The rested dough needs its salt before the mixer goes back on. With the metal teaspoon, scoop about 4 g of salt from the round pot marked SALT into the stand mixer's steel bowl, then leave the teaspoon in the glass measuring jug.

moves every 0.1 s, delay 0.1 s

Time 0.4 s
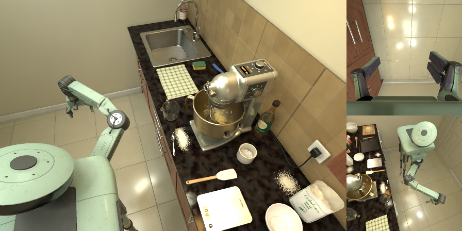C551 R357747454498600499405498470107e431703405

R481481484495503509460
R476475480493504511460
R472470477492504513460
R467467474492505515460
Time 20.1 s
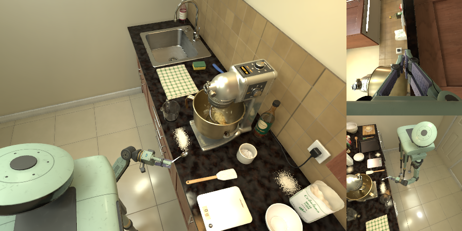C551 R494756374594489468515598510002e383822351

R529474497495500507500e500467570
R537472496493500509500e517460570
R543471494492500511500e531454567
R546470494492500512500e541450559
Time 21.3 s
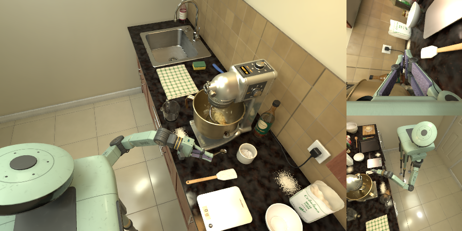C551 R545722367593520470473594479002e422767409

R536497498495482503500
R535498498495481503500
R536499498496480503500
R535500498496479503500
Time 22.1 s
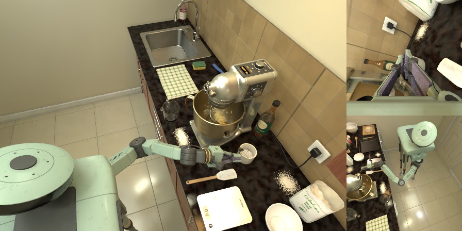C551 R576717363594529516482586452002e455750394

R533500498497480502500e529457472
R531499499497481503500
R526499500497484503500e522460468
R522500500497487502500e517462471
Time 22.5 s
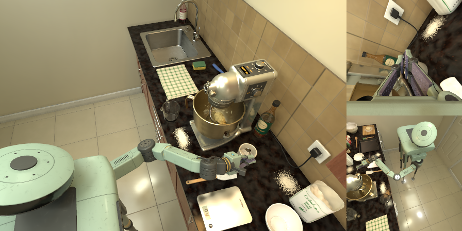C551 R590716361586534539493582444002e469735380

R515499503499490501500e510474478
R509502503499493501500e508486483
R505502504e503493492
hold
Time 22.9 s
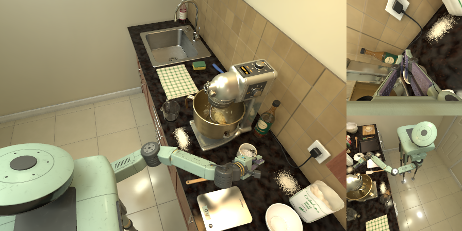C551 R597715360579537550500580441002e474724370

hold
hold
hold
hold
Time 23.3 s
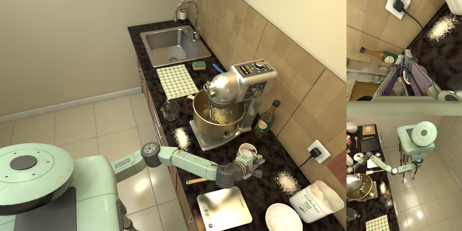C551 R598715361578537551501580440002e474723369

hold
R500501502
hold
hold
hold
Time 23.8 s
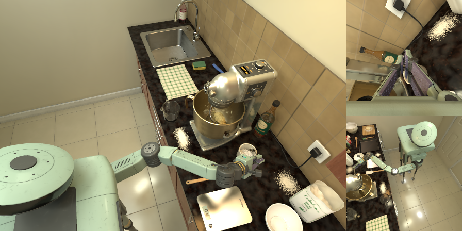C551 R598716361578537551501580441002e474723369

R499503501498499500500
R499506504496499500500e496497505
R498512508493499500500e495495509
R498515511490499500500e494496511
R498518513489499501500e493498512
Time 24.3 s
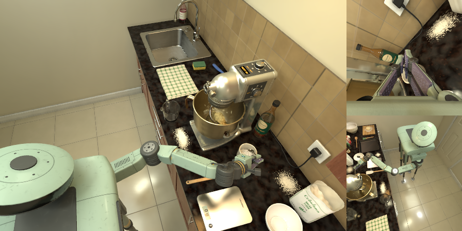C551 R597719363577541549502576435002e472722373

R499518514489500501500e495503511
R499516513490500500500e495507511
R500514511492500500500
R500509507495500500500
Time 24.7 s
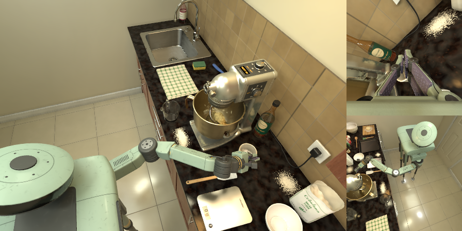C551 R597726368577547543502566425002e470723376

R500506505497500500500
R500503502498500500500
R500501501
hold
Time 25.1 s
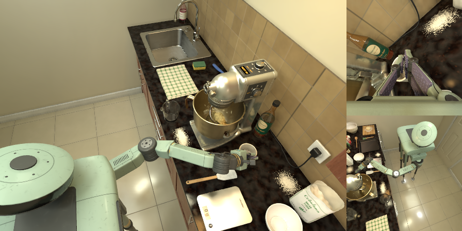C551 R597729371577550541502562421002e470725378

hold
hold
R500502500
R500504500
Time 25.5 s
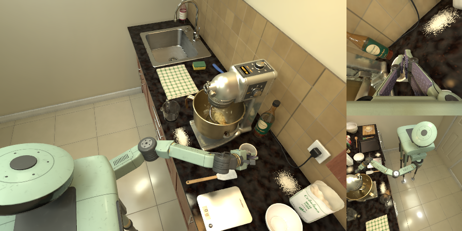C551 R597729371577550540502561421002e470725378

R500505500
R500505500
R500505500
R500505500
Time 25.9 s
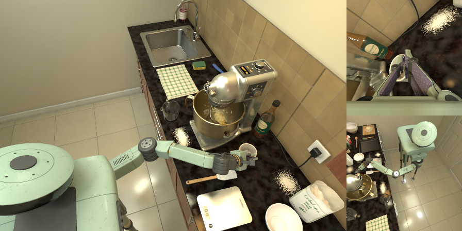C551 R597731371577550541502562421002e470726378

R500505500
R500505500
R500499500
hold
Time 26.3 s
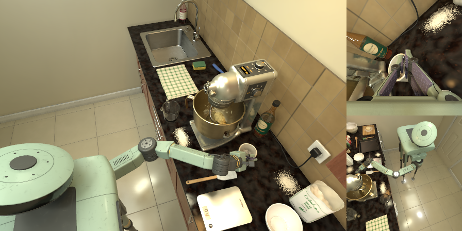C551 R597732371577549541502562422002e469727379

hold
hold
hold
hold
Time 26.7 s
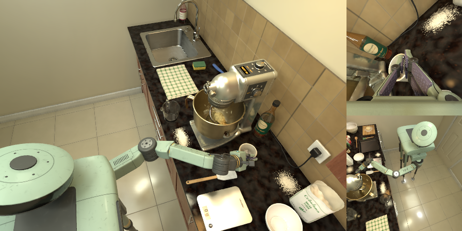C551 R597731371577550541502562421002e469726379

hold
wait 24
R501502501502500500500
R501503503504500500500
R501504505505500500500
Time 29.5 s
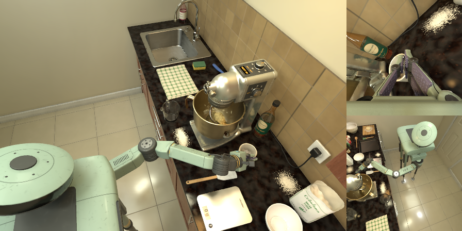C551 R597732371577549542502563423002e469727378

R500503507505500500500
R500502507505500500500
R500501504505500500500
R500501499508500500500
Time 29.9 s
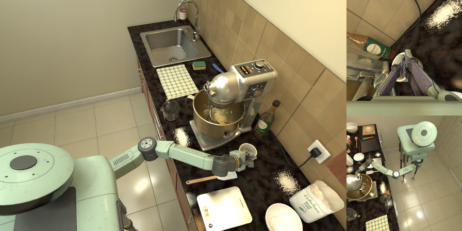C551 R597733374577545545502569428002e469727379

R500501494511500500500e501493497
R500501491512500500500e502486495
R500501492512500500500e501484495
R500503493512500500500e500484495
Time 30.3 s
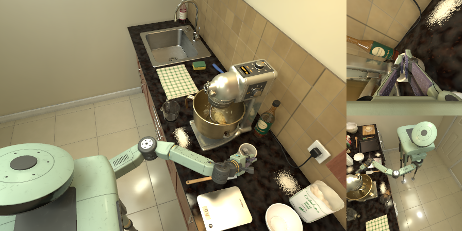C551 R597733371577538552502579439002e469724378

R500505494511500500500e501485494
R500505493511500500500e502486492
R500505493512500500500e503491492
R500505493513500500500e504493491
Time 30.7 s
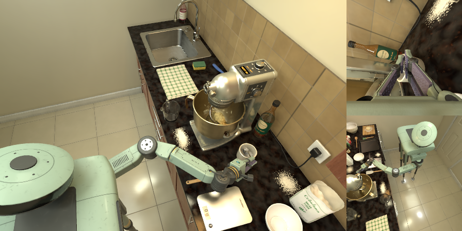C551 R597736368577528557502588453002e470718376

R500504493515500500500e504488488
R500500492517500500500
R500494493518499500500
R501489493518498500500
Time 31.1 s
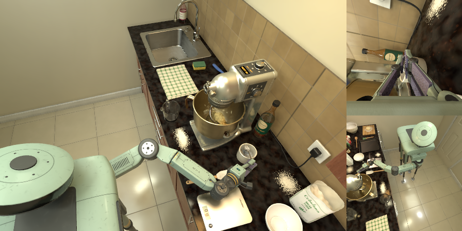C551 R597736365577514562502597475002e471714371

R503483493518497500500
R504480493518496500500e509491476
R505480494517495500500e508489473
R504482495513495501500e507493477
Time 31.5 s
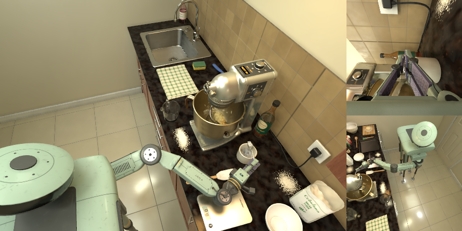C551 R599729362574497567503600502002e475712363

R503487495509497501500
R501493498505499500500
hold
R500500500
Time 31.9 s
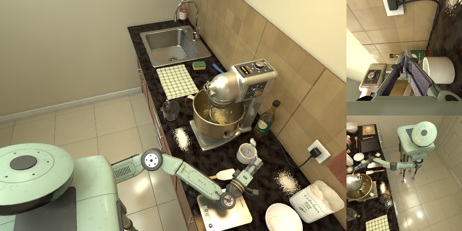C551 R600724361571489569502599514002e477710357

hold
hold
hold
R498496500500499500500
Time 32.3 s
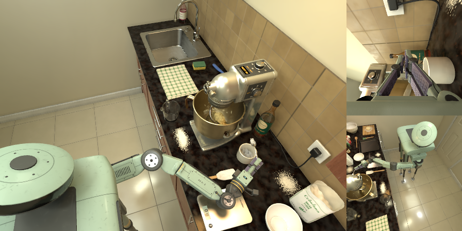C551 R600724361571489569502599514002e477710357

R496492501500497500500
R493485501500495500500
R490479501500494500500
R486471501500492500500
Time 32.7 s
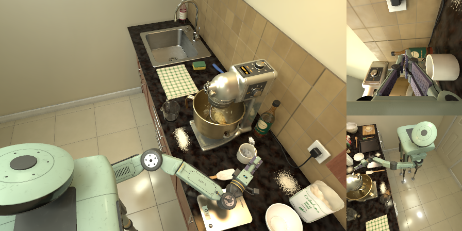C551 R597718361567489574501599514002e476707356

R483467502500490500500
R481464503500488500500
R480462504499487499500e500494491
R480464506498487499500e502499493
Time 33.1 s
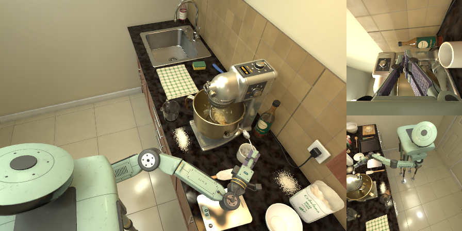C551 R590705362556489582499599514002e475703353

R480467510498487499500e502500493
R481474513498488499500e501499495
R482479517498490498500e501498499
R486486520498493498500e498500507
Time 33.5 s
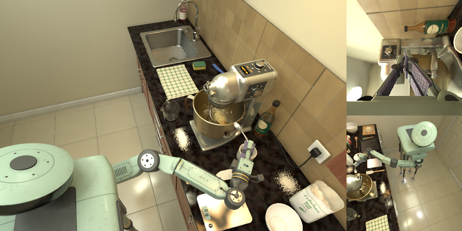C551 R582692367540492591498600509002e476702351

R488491523498495499500
R490495522498497498500
R493497520497498496500
R495496517495499494500
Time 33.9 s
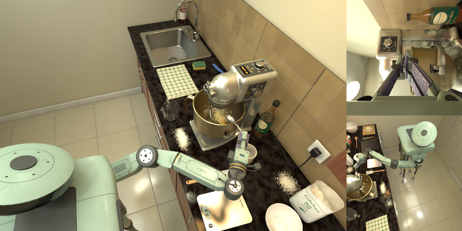C551 R576689377534495594502600505002e473701356

R496494513493500492500
R496491507491501490500
R496489505489501488500
R497488503489500487500
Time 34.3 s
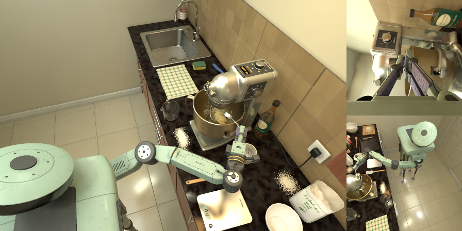C551 R575685381534502594516598492002e472699359

R497487503488500487500e499499501
R496487503488501487500e499500504
R495488505488501486500
R495489505488500486500
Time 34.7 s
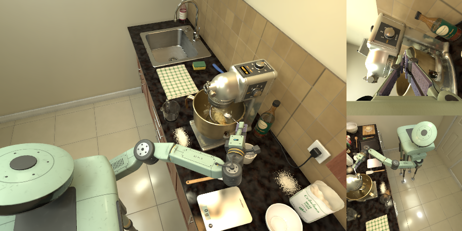C551 R573681382536511593532592476002e471699359

R494489505488500486500
R493489505488501486500
R492490507488501486500
R492491508488500487500
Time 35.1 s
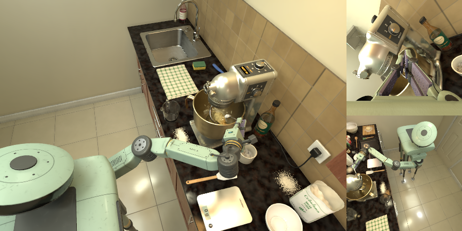C551 R570675385541521589552575459002e468696364

R492492507488500487500
R491492508487500486500
R490494509487500486500
R490495509488500487500
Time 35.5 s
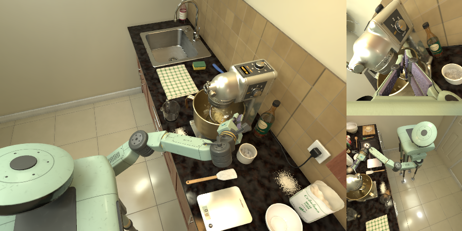C551 R566672388546529584565554446002e465696370

R491496509488500487500
R490496510488501486500
R489498510488501486500
R489499510488500487500
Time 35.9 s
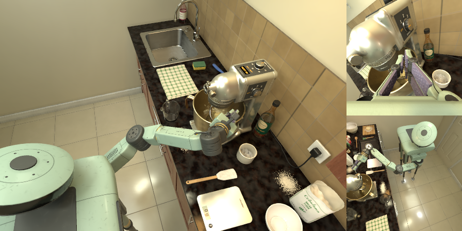C551 R562671392553533578573529438002e460698379

R491498510489500488500
R492499508491500490500
R493499507493500492500
R495499504494500494500e492500509
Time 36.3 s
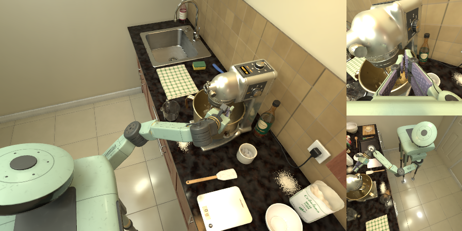C551 R558670396559535573576508435002e456701385

R497500502496500497500e492496506
hold
hold
R501500501500500500500
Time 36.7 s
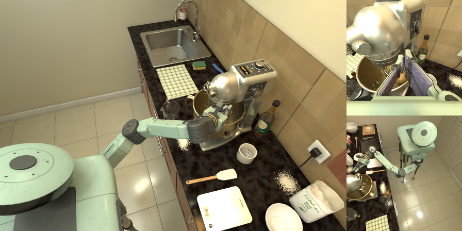C551 R557670396560536572576504435002e454700386

hold
R500499500
R499497499
R497494498500501500500
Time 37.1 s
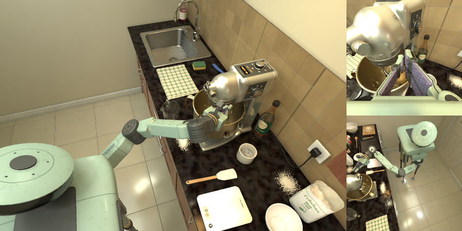C551 R557670397560536572576504435002e454700386

R495489497499502501500
R492485496498502502500
R486483496498504504500
R479483497498506505500
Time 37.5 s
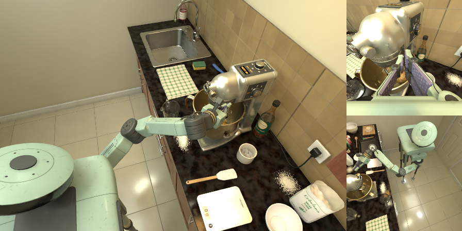C551 R554664395561539569573505432002e453696386

R471484501497507506500
R465487504496508507500
R460493509495509509500
R458500515494510509500
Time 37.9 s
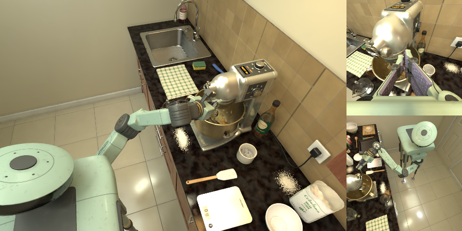C551 R542659396564547560565507425002e447693389

R460506522495509509500e477509522
R463510527495507509500e479512520
R467514532495506508500e478513520
R469518537496505508500e472510520
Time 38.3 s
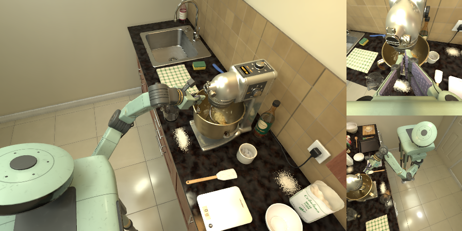C551 R525661405565559548554509416002e437696399

R472520539497504507500e468508519
R474521539497504506500e465506518
R476522538497504505500e466508516
R477525538497503505500e471512514
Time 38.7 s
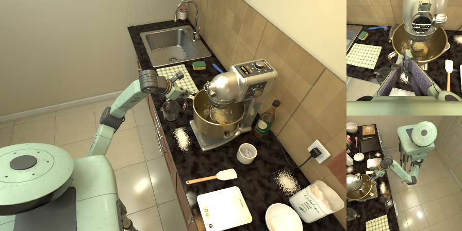C551 R513670421562567541548510413002e423700407

R479529539497503505500e470511512
R482530538497503504500e473513511
R485530536498503503500
R488530533499503503500
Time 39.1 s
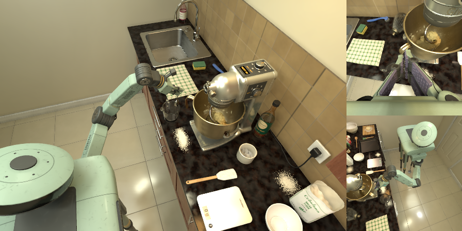C551 R505682438559572535543509410002e411705412

R489526528499502503500
R491520522499501502500
R494513515
R497509510
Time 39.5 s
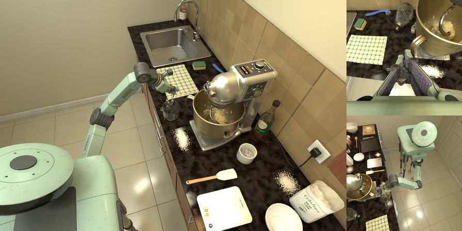C551 R500692449558575533540509409002e405712415

R498505505500501501500
hold
R500500500500500500500
hold
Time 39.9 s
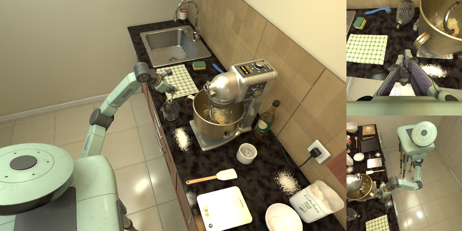C551 R500694451557575532539509409002e404714416

hold
R500504501499500501500
R500511502
R499520504498500503500e499512502
R499527506498500504500e500515503
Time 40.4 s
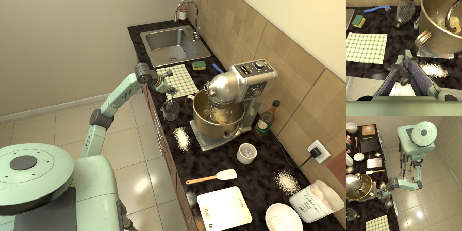C551 R500697451556576531539509408002e404715416

R500532505498500504500e498518503
R499534504498500503500e496520504
R499534503
R500533501499500501500
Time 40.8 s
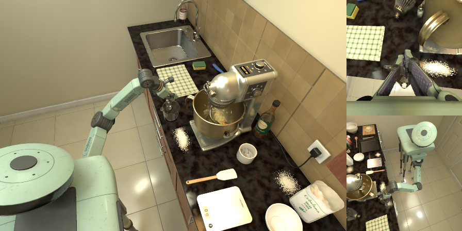C551 R499711453553580529539508408002e403722418

R500528500
R500523500
R500516500
R500512500
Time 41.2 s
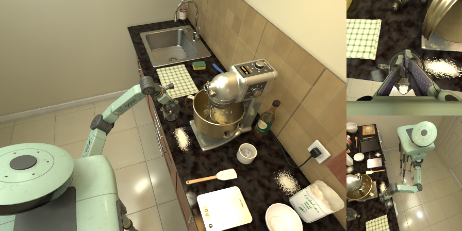C551 R499722453552580529539508408002e400730419

R500507500
R500505500
hold
hold
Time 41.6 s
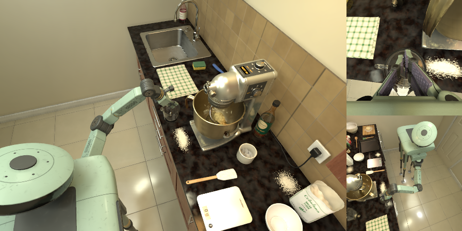C551 R500725453552580529539508408002e399733419

hold
hold
hold
R500499499
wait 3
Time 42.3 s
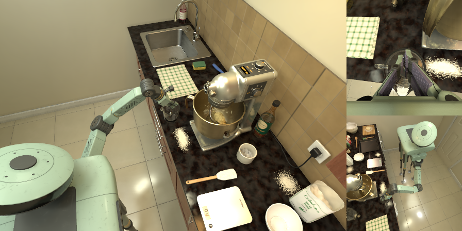C551 R500725453552580529539508408002e399733419

R499500500500500500520
hold
R498498500
R497494499
R493488496
